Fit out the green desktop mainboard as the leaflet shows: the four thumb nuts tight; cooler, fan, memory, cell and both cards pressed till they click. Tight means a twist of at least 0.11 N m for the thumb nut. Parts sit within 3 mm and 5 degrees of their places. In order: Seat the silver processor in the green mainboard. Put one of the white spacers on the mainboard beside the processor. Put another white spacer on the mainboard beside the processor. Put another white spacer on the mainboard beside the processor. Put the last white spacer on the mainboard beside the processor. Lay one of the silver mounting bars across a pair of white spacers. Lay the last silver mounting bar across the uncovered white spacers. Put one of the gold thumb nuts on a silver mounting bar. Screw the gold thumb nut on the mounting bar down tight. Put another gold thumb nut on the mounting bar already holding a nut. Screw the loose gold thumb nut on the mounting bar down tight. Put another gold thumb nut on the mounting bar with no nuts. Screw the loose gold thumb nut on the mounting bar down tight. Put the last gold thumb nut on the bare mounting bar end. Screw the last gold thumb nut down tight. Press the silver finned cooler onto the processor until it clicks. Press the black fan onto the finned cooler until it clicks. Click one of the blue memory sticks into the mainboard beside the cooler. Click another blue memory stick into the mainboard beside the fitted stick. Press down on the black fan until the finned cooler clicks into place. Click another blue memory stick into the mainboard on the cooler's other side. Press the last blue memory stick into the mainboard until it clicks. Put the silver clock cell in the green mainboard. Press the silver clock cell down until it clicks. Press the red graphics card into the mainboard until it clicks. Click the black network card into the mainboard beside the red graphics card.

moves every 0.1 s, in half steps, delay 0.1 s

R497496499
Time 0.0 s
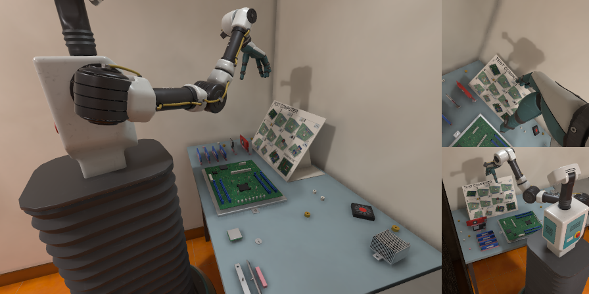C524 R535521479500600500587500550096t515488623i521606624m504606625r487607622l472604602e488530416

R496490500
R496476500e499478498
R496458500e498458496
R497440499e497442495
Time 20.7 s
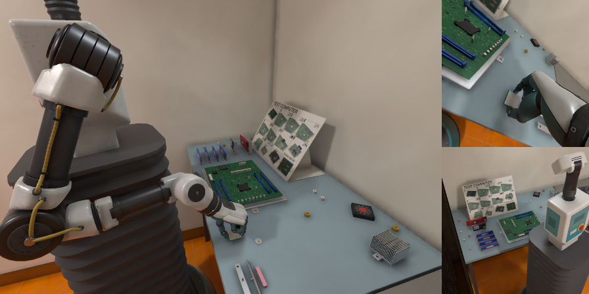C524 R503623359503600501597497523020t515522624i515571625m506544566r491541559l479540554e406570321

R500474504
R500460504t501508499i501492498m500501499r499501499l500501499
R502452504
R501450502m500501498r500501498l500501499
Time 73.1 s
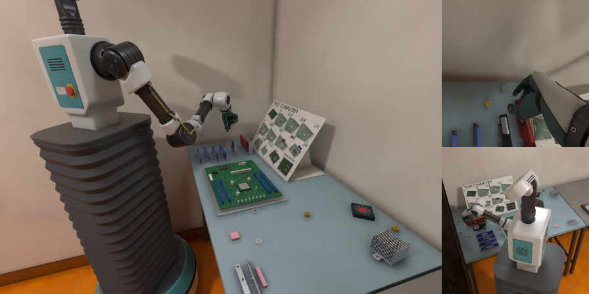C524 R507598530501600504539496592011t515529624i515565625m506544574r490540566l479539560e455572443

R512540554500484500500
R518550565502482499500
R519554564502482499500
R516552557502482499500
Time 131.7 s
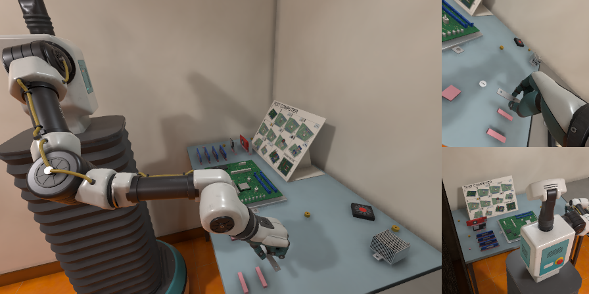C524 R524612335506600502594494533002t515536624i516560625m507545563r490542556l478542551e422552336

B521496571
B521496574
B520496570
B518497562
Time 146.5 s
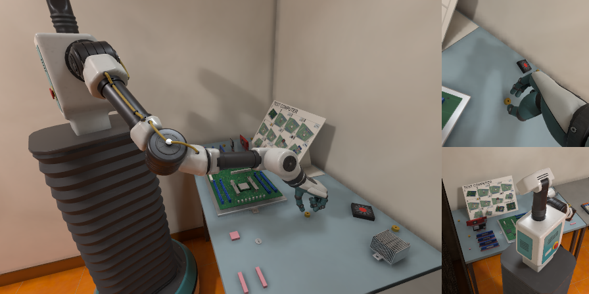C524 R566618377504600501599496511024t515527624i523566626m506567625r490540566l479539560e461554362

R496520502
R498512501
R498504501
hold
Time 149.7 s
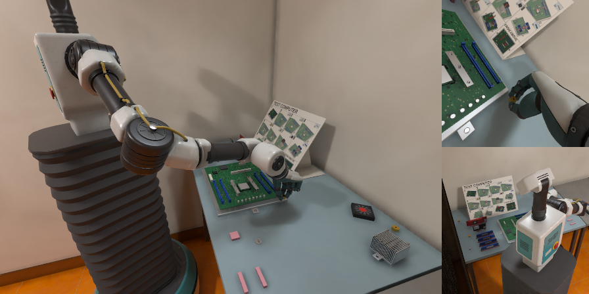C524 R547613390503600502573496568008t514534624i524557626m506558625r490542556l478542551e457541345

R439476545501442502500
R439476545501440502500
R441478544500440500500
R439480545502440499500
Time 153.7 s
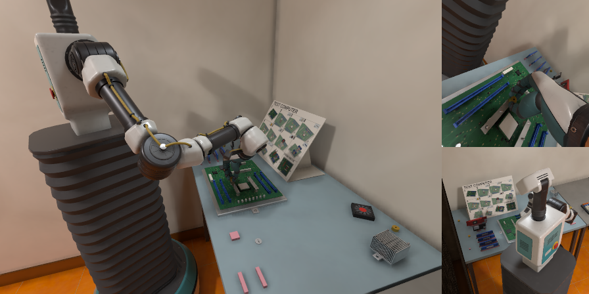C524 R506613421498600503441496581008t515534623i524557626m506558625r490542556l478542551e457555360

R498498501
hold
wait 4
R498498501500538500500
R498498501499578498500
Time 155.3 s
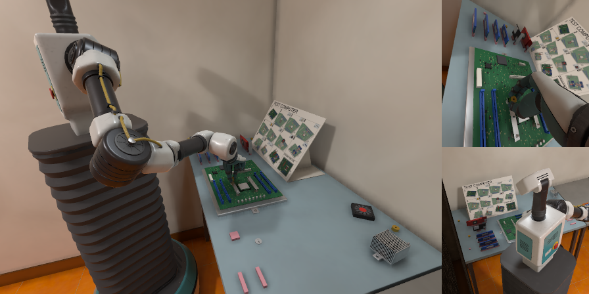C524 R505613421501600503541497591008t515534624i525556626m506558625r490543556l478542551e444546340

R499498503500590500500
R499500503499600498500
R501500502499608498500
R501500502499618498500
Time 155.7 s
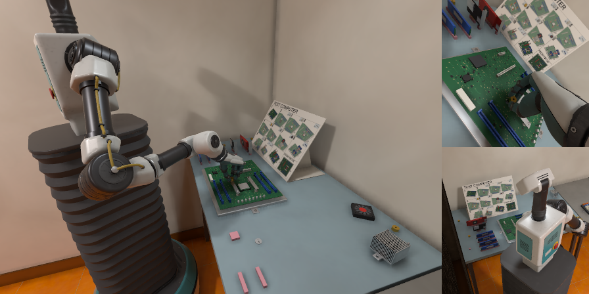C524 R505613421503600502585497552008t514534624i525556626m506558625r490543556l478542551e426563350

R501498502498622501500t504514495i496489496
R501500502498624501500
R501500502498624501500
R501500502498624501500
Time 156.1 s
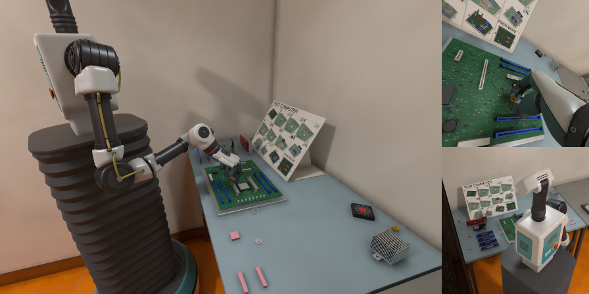C524 R505613421503600500597497474008t516534624i524557626m506557625r490543556l478542551e415580382

R501498502498624501500t502515495i498489496m500496498
R499498503496600502500t501509498i499494498m500498499
R499498503496556502500t500501500i500499500m500499500
R498498501498498501500t501498500i500503500m500502500
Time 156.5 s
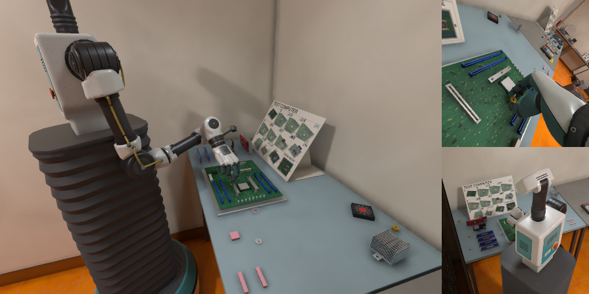C524 R506613421502600498549497413008t515533624i524556626m506557625r490543556l478542551e424581404

R497500499500442500500t501496500i500505500m500503500
R497498499502406499500t501495500i499509500m500506500r500499502l500499501
R497498499500390500500m500506500r500497503l501498503
R498496501500388500500t500499500i500504500r500498506l501497504
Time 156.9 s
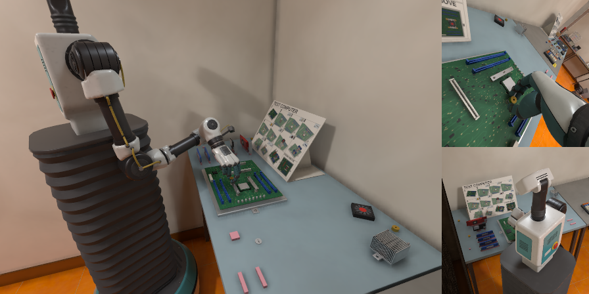C524 R506614421502600498569497428017t515529624i524561626m506561625r490543557l478542551e420581399

R498496501500388500500t500501500r500500504l501499505
R501496502502388499500i500499500r500500503
R499496503502388499500m501500501r500500502l500500503
R499496503502386499500r500500502
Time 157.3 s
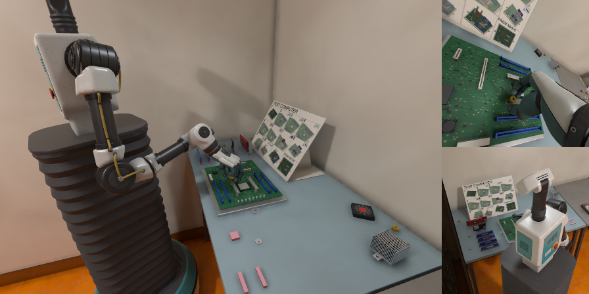C524 R505614421503600499600497493022t515528625i524565626m506565625r490541562l479539557e415578376

R498496501502386499500r500500502l500500502
R499496503503394501500r500500502
R499494503503404501500
R500494504503412501500r500500501
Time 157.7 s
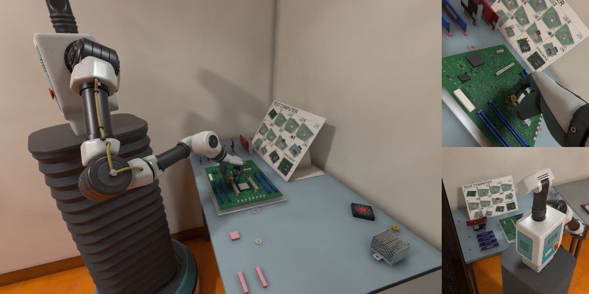C524 R505614420503600501578497562021t515529625i523565626m507565626r490541565l478539559e429560347

R501496502501418502500
R501498502501422502500
R502496504501424502500
R502496504501422502500
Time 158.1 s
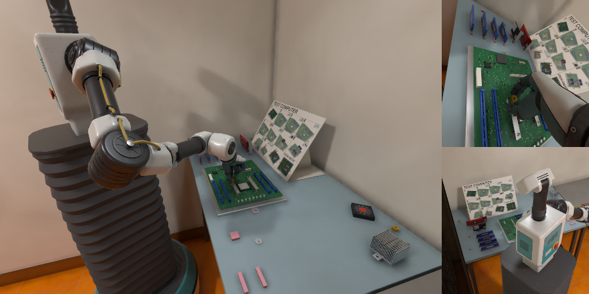C524 R505614420501600502533498594021t515529625i523565626m507565626r490541566l478539560e446545340

R502494504503416501500
R500494504503412501500
R500494504501404502500
R500494504501406502500
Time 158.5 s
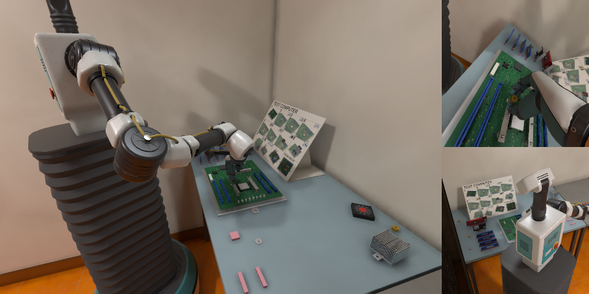C524 R506614420500600503479497598021t515529625i523565626m507565626r490541566l478539560e453547347

R500494504501438502500
R499494503501472502500
R498496501498494501500
hold
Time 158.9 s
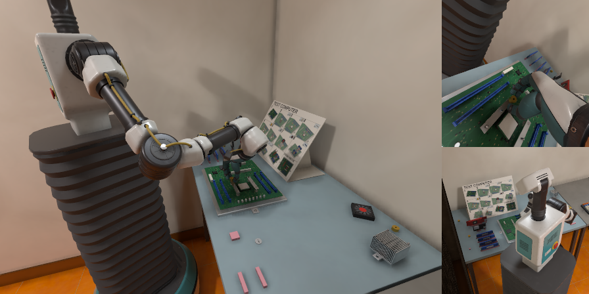C524 R506614421498600503440496580021t515529625i523565626m507565626r490541566l478539560e457556361

R498496501
Rt500502500i501498500m500498500
Rt500505500i500493500m500494500
R498498501500502500500t499505500
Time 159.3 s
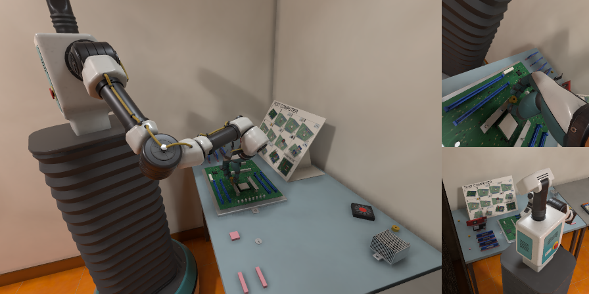C524 R506613421498600503439496579020t516529625i523564626m507564626r490541566l478539560e457556361

R498498501500504500500t499505500i500493500m500494500
R500496500500506500500t500501499i500497499m500498499
R500496500500530500500t501507498i499495498m499496498l501500499
R499498498499566498500t501513496i499493497m499493497r500500497l501500497
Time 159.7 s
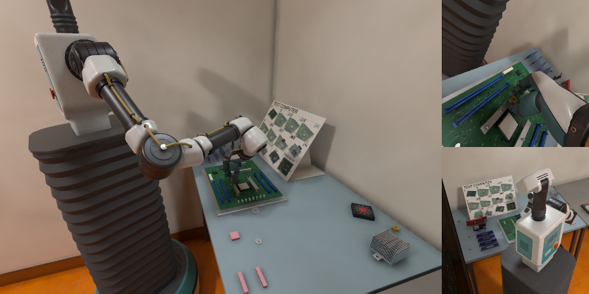C524 R506613421498600503441496581012t515532625i524558627m507560626r490541566l478539560e457556360

R496498497499590498500t501516494i498491496m499492496
R497496499499590498500t502514495i498490496r500500497l501500497
R498498501502582499500r500500497l501500498
R498496501502578499500t503512496l500500498
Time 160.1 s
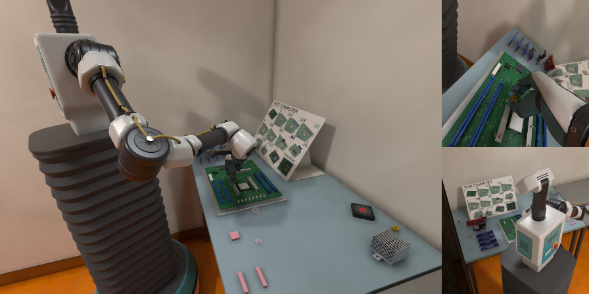C524 R506614420499600502487497599008t514536623i524558626m506559625r490541563l479539556e453546346

R498496501502578499500r500500497l500500498
R497496504499576498500t503512496l500500498
R497496504499576498500r500501497l500501498
R497496504499580498500
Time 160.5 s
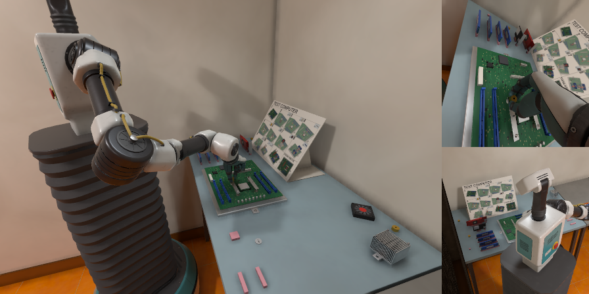C524 R505614420501600503538497593008t515536624i525558626m506558625r490540559l479539554e445545340

R499496503502588499500
R499496503499596498500r500501498l500501499
R499496503499606498500
R500496504497614499500
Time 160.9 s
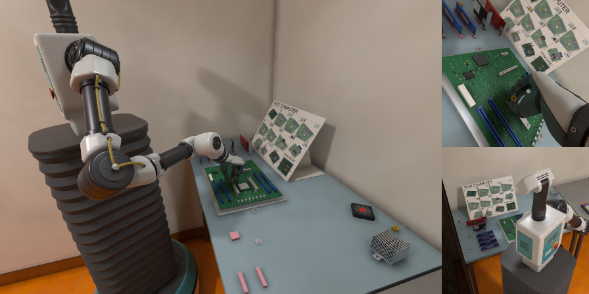C524 R505614421502600503582497557008t515535624i525558626m506558625r490541557l479541552e428561348

R502496504499620498500
R502496504497622499500
R501496502497622499500
R501496502498624501500i497490496m500495498r499501499l500501499
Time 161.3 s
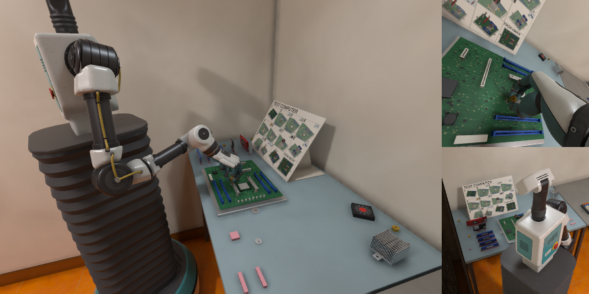C524 R505614421503600501598497483008t515535624i525558625m506557625r490542556l478541552e414579379

R501496502498622501500
R503496501498614501500t502510497i498492498m500496499r500501500
R501494502497574499500t501504499i500498499m500499499r501500500l500499501
R500496500497526499500t500499500i501502500m500501500r501499501
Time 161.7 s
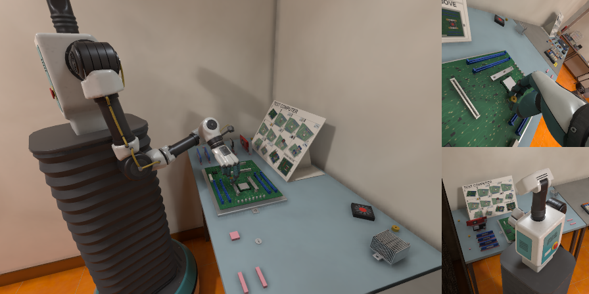C524 R505614421502600498555497416008t515534624i524558625m506557625r490543556l478542551e422581403

R499496498498462501500t501497500i500504500m500503500
R499496498501418502500t501496500i500505500m500504500
R497498499500394500500
R496498500500388500500
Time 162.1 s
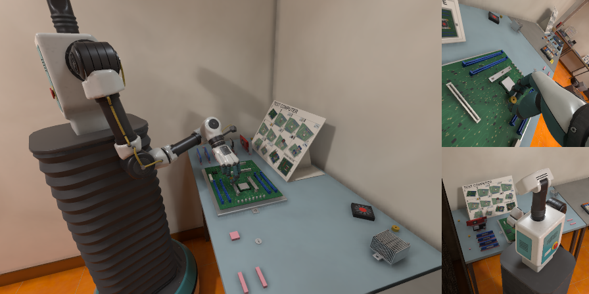C524 R506613421502600497563497423015t515531624i525561625m505561625r491542556l478541552e421581401

R497498499500388500500i500502500m500502500r499499502l501500501
R497496499502388499500l500500503
R498498501502388499500i499501500m501502500r500499506l501499503
R498498501502388499500r500499504l500499502
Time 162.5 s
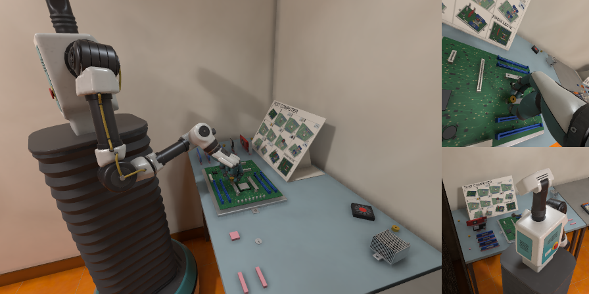C524 R505614421503600499599497486019t515530624i525564625m505563625r490541558l478541553e415579378

R499498503502386499500l501498503
R499496503503390501500r500500502l501499503
R499496503503400501500r500500502l501499503
R499496503501410502500r500500502
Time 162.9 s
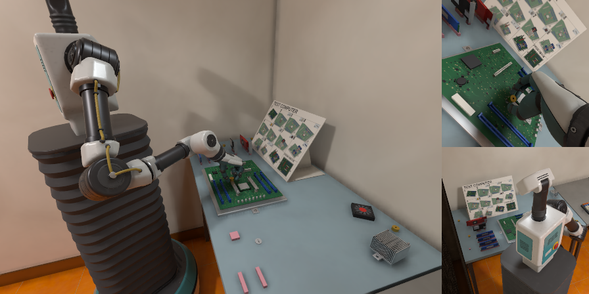C524 R505614420503600501582497557020t515530624i524564625m506565625r490540563l479539557e427562349

R499496503501418502500r500500502l500500502
R501496502501420502500r500500502
R501496502501422502500
R501498502501422502500
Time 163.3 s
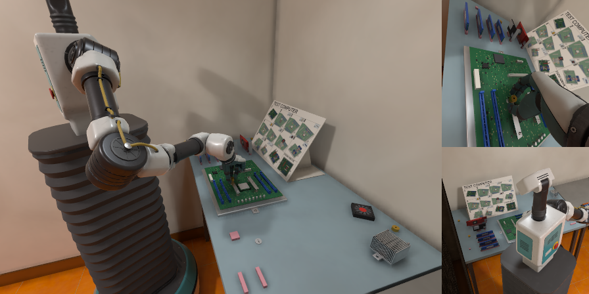C524 R505614420502600502538497593020t515530624i524564625m506565625r490540565l479539559e444545340

R501496502501418502500
R502494504503416501500
R500494504503408501500
R498496505501402502500
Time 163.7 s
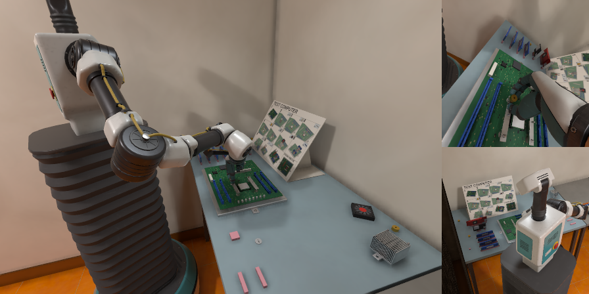C524 R506614420500600503485498599020t515530624i524564625m506565625r490540566l479539560e453546346

R498496505501422502500
R498494505499458503500
R498496501
hold
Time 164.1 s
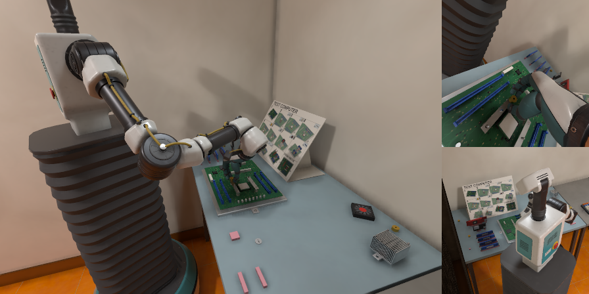C524 R506614421499600503440497580020t515530624i524564625m506565625r490540566l479539560e457556360

hold
R497496499500502500500t500504500i500495500m500496500
hold
R498498501500504500500i500495500m500496500
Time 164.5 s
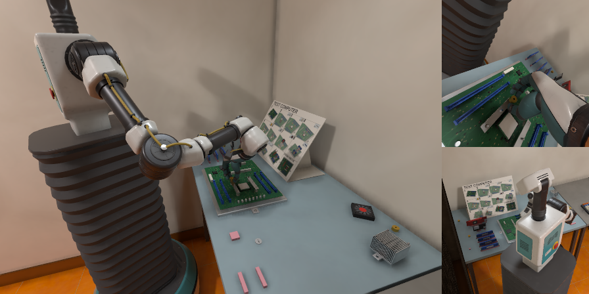C524 R506613421498600503439497580018t516530624i524563625m506564625r490540566l479539560e457556361

R499498503500512500500t499503500i500495500m500501500
R498498501500544500500t499503500i500495500m500501500
R497498499500578500500t500503499i499498499m500498499
R497498499499592498500t501509497i499496498m500494498r500501498l500501498
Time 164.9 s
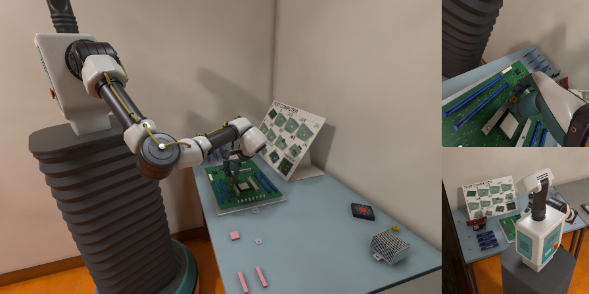C524 R506613421498600503449497586012t515533624i524558626m507563625r490540566l479539560e456554357

R498498501501588497500t502513495i498493497m499492497r500500497l501500497
R499498503502582499500i498492497r500500497l501500497
R499498503502578499500r500500497l501500497
R499496503500576500500t502508497i498493497m500494498r500500497
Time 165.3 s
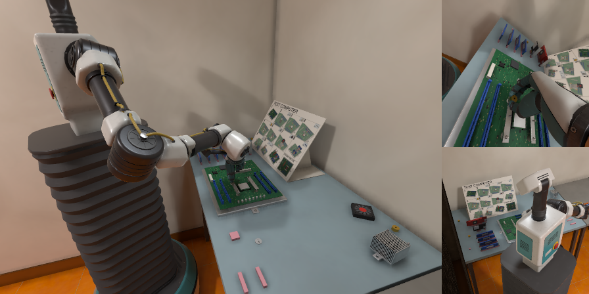C524 R505614420500600503505497600009t515536623i524559625m506561625r490540563l479539557e451543342

R499496503499574498500t501507498m500496499r500500497l500500498
R499496503499576498500t501506498i499494498r500500497l500500498
R499496503501584497500l500500498
R501496502499592498500r500501497l500501498
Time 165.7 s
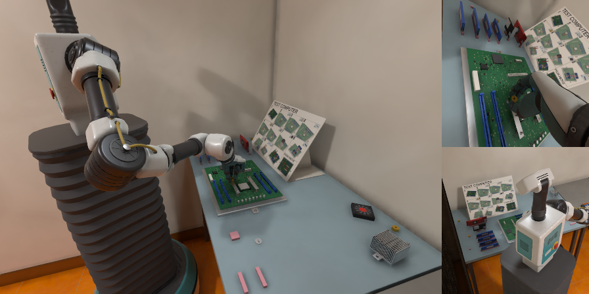C524 R505614421501600503553497585009t516535623i524559625m506560625r491540560l479539554e440549340

R501496502499600498500
R501496502499608498500
R501496502499614498500t500507498r499501499l500501499
R501496502497620499500
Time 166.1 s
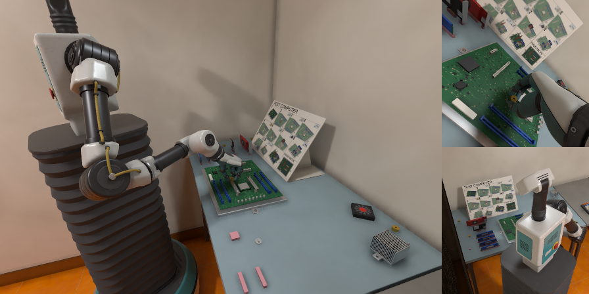C524 R505614421503600502594496534009t516535623i524559625m506560625r491541557l479540552e421569357

R501496502496622500500
R501496502498624501500m500498499r500502499l500501499
R502496499498624501500
R502496499497624499500
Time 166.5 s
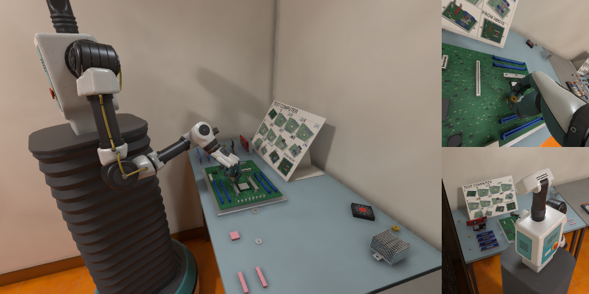C524 R505614421503600499589497455009t516535624i524558625m506559625r490542556l478542551e415581389

R500496500496602500500t500505499i499497499m500499500
R499496498497554499500t500501500i500501500m500500501r500499500
R499496498498498501500t501498500i500503500m500502500
R496498497500442500500t501497500i500504500m500504500
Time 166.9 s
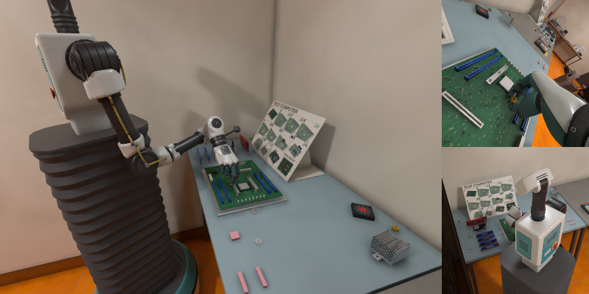C524 R506614421502600497543496410010t515533624i524558625m506559625r490543556l478542550e425581406

R496498497500406500500
R495498498500390500500i500502500m500502500
R497496499500388500500
R498496501500390500500
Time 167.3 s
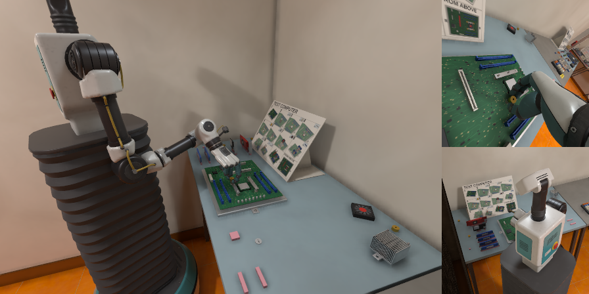C524 R505614421503600498581497442017t516530624i524562625m506563625r490542556l478542550e417581394

R500496500502388499500i500502500m500501500r500499502l501498502
R499496503502388499500t499499500r500498506l501497504
R499496503502386499500r500499505l500499505
R497496504503388501500l500499503
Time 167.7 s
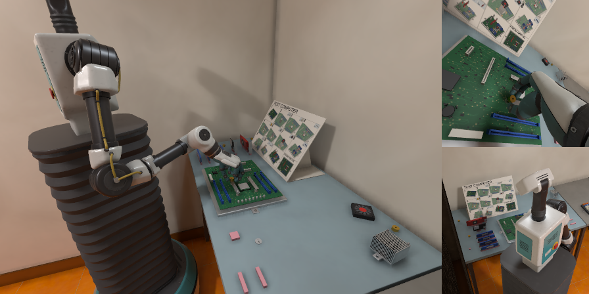C524 R505614420503600499599497512019t516530624i524564625m506564625r490541558l479540553e417575367

R497496504503392501500r500500502
R499496503503404501500r500500502l500500502
R499496503503414501500r500500502l500500502
R499496503501420502500m501501500r500500502
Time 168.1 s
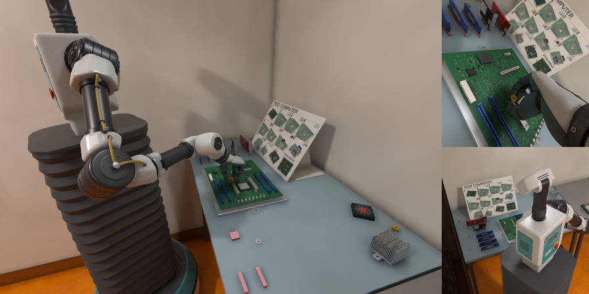C524 R505614420503600502567497574020t515530624i524564625m506564625r490541562l478539556e434555343

R502496504501420502500r500500502l501500502
R502496504501422502500r500500502
R502496504503420501500
R500494504503418501500l500500501
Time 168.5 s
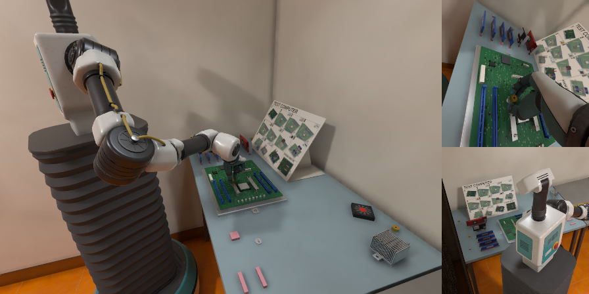C524 R505614420501600502521498598020t515530624i524564625m507565625r490541565l479539559e448543341

R500494504503412501500
R498494505501404502500
R498494505501406502500
R498494505501436502500r500500501
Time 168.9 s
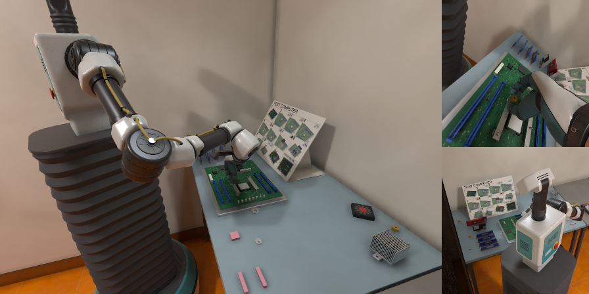C524 R506614420499600503464497593020t515530624i524564625m507565625r490541565l479539559e455550351

hold
hold
hold
Rt500504500i500496500m500495500
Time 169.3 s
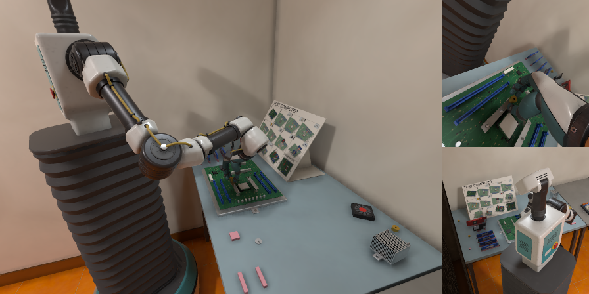C524 R506614420498600503440497580020t515530624i524564625m507565625r490541566l479539560e457556361

R499496503500502500500
R499498503500504500500i500496500m500495500
R499498503500512500500t500503500i500496500m500500499
R498498501500544500500t500503500i500496500
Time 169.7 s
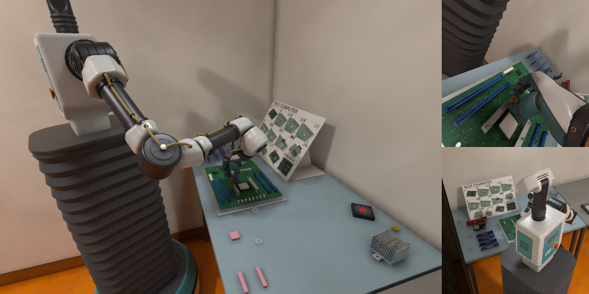C524 R506613421498600503441496580013t515533624i524560625m507561626r490541566l479539560e457556360

R497498499499578498500t500499500i499500500m500499500
R496498497499590498500t500505498i499498499m499495499r500500499l500500499
R497496499502586499500t501511496i498495498m499493498r500500497l500500497
R499498503502580499500t501514495i498492497m499491496l501500497
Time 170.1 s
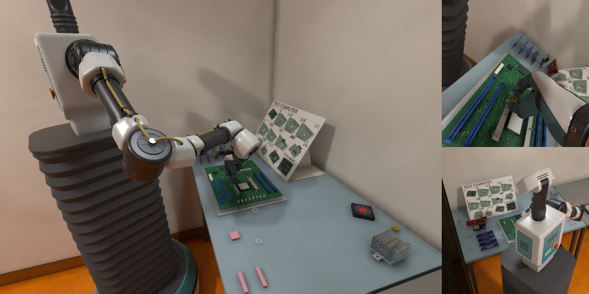C524 R505614420499600503479497598012t515534624i524560626m507562625r490541566l479539559e454547348

R499498503500578500500t501512496r500500497
R499496503499576498500r500500497l501501498
R499496503501576497500l500500498
R499496503501578497500m500493497r500500497l500500498
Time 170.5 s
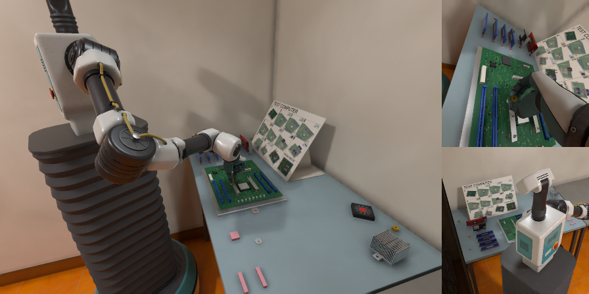C524 R505614420500600503530497595009t516536623i524559625m506560625r490541562l479540556e447544340

R499496503500584500500r500500497l500500498
R499496503499590498500
R502496504499598498500t500511496r500501497l500501498
R501496502499608498500
